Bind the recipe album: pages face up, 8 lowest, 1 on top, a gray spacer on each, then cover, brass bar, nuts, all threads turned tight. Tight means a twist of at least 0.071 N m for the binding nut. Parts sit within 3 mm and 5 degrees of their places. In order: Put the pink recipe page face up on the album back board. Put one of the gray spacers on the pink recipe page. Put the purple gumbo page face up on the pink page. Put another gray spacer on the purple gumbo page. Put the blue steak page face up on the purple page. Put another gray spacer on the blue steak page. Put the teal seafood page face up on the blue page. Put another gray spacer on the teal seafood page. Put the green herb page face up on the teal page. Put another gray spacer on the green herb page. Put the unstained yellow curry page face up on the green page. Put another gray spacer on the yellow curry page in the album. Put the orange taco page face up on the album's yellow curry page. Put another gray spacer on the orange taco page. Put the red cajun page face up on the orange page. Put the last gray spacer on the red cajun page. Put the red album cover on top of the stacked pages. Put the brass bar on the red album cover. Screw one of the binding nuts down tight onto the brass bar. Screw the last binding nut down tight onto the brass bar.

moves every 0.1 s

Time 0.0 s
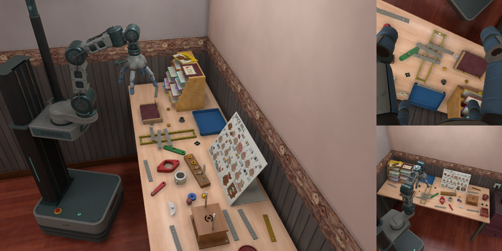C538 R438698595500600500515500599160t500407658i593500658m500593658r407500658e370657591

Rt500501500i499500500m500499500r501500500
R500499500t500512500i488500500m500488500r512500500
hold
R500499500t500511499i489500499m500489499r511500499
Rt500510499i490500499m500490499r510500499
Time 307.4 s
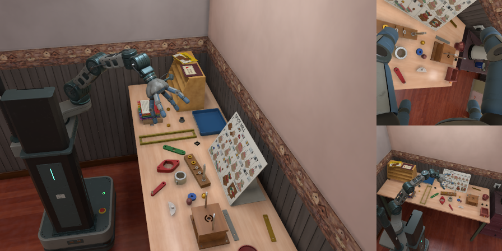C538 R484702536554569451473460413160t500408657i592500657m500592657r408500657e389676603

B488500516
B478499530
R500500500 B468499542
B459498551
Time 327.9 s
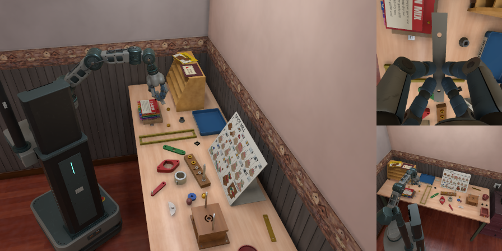C538 R462743634518598503590484460019t500480658i519500658m500519659r480500659e378681625

hold
hold
hold
hold
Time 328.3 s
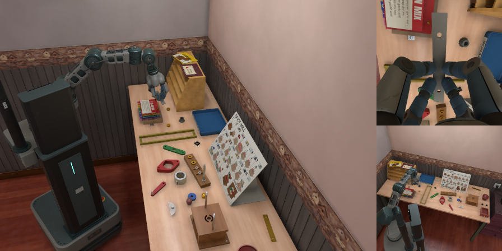C538 R462743634518598503590485460019t500480658i519500658m500519659r480500659e378681625

R496503504500501501500
R492508509500501502500
R488513515500502503500
R484517519499503504500
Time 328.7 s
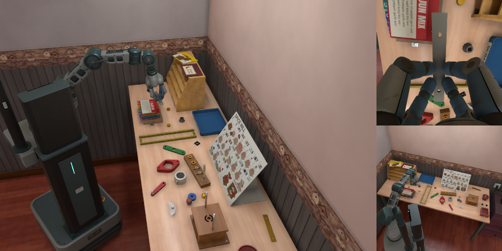C538 R458747638515599503590488458019t500480658i519500658m500519659r480500659e377681627

R479523525499504505500
R476527530499505506500
R474529531499505506500
R474528531499504506500
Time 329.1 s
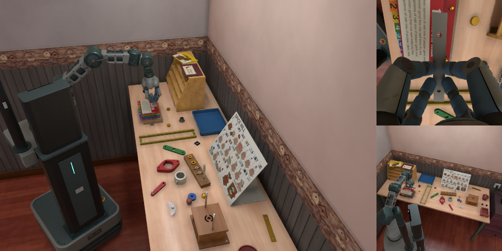C538 R448759651507600501588494452019t500480658i519500658m500519659r480500659e374682635

R477524527499504505500
R481520522500504505500
R486515516
R491510511500501502500
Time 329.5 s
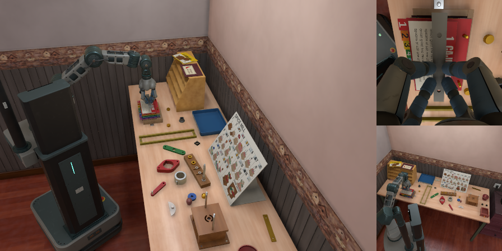C538 R441766660501600500586499448019t500480658i519500658m500519659r480500659e372684640

R495505506
hold
hold
hold
hold
